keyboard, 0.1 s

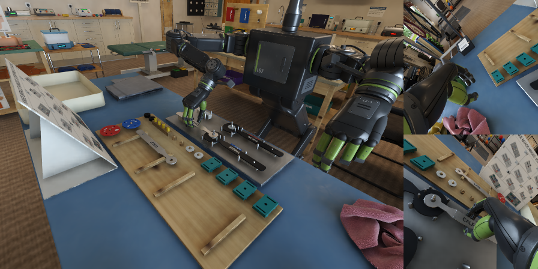R -11 401 700, -3 100 -3, -75 -4 -66, 23, tips 15 27 124, 24 66 126, 7 66 126, -10 42 56, -22 42 51. L 268 260 318, 1 100 -1, 75 0 66, 24, tips 15 -27 125, 24 -67 125, 6 -67 125, -10 -40 66, -21 -39 60. Base. Camera 440, 2 55 84, 100 -4 0

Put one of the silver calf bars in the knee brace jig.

R> z6 index 0 1 0 middle 0 1 0
